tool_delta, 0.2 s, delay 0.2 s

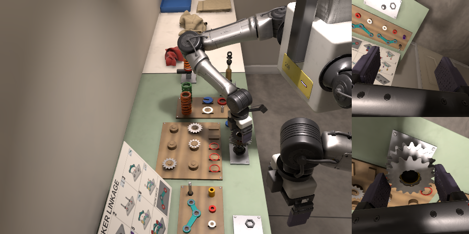R 207 916 972, 9 99 5, 44 0 -90, 76. L 203 607 424, 0 100 0, 19 0 -98, 94. Base. Camera 1040, -4 64 77, 100 6 0

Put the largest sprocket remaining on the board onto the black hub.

R502500504500500500488 L500500500 B500500500
